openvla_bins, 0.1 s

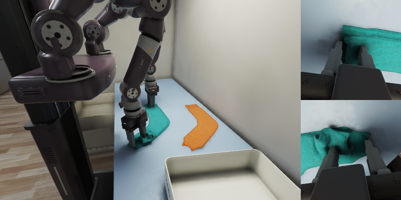R -53 162 613, 8 89 46, -64 40 -66, 54. L 4 23 898, 2 90 43, 29 41 -86, 34. Base. Camera 1236, -2 -90 -44

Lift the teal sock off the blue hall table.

125 130 125 128 128 128 147 127 126 130 128 128 128 93 128 128 128
